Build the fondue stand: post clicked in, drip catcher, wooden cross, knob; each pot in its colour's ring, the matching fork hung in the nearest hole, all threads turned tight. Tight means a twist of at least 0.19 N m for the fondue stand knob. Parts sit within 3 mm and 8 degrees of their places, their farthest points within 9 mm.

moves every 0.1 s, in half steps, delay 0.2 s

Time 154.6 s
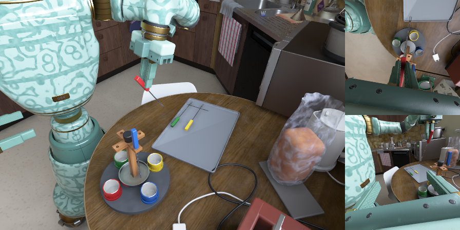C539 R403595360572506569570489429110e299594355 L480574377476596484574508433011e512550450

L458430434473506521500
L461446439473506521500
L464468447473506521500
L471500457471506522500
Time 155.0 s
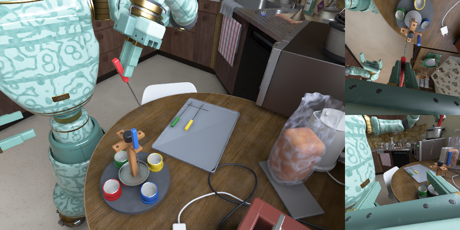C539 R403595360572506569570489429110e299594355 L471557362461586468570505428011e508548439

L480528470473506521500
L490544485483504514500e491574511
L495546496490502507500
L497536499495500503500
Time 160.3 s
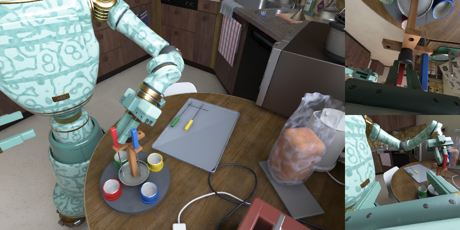C539 R403595360572506569570489429110e299594355 L465602353444567452565500424019e498588447

L547446555517496489500
L551442564522494483500
L556442571525492480500
L556446575527492479507
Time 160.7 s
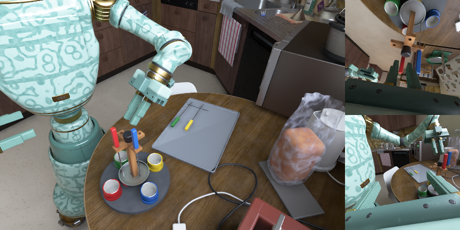C539 R403595360572506569570489429110e299594355 L474592362450575457567502426019e504580452

L557456580529494478500
L557470580530494477500
L556488578530492477500
L556506575529492478500
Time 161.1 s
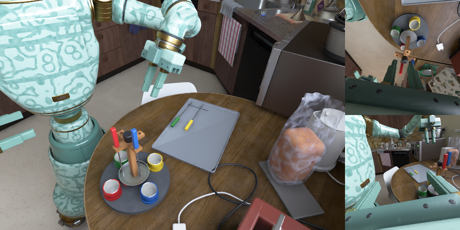C539 R403595360572506569570489429110e299594355 L486581379465589471572505431026e512563460

L551524572529492478500
L548540567530492477500
L546558563530492477500
L543572560530492477500
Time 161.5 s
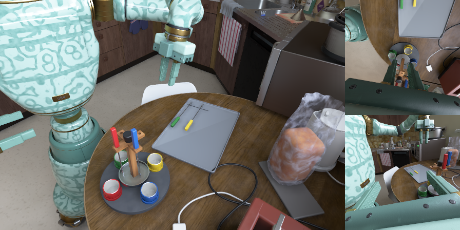C539 R403595360572506569570489429110e299594355 L496583394480597486577507436026e514554468

L539582558529494478500
L536588553527494479500
L535592551525492480500e494534509
L533590548524492481500
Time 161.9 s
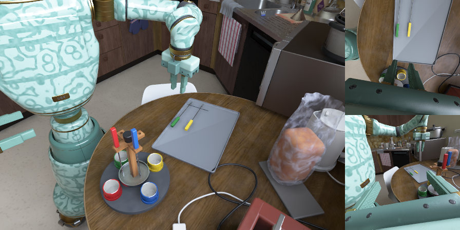C539 R403595360572506569570489429110e299594355 L507601409498599511582508443026e513555473

L533590548523494480500
L533590548524494479500
L530590545525494480500
L527588540525494480500
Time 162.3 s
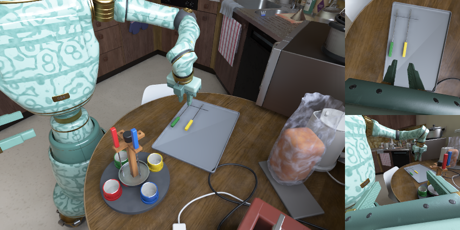C539 R403595360572506569570489429110e299594355 L513619418510596528586506449026e512562475

L521582531521494481500
L516574523516494484500
L509556513510496490500
L503534505
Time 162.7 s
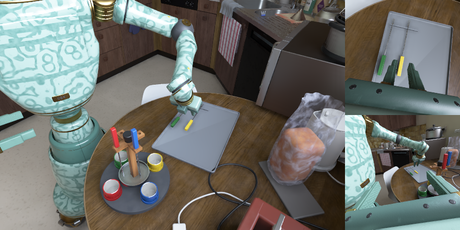C539 R403595360572506569570489429110e299594355 L520641428522585548589502454026e510571471

L498516501
hold
L500500500
hold
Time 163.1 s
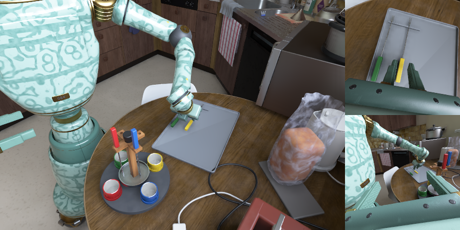C539 R403595360572506569570489429110e299594355 L521647429524583551590501456026e508576468

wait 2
L498504501502500499500
L499512503501502497500
L499520503
L501524502
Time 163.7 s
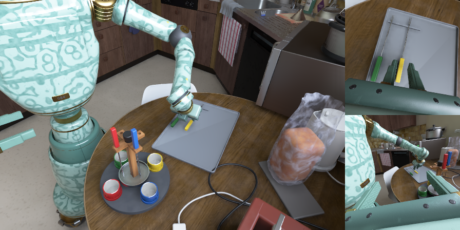C539 R403595360572506569570489429110e299594355 L521648429524583551590501456026e508576468

L501526502
L499522503
L501516504
L501510502
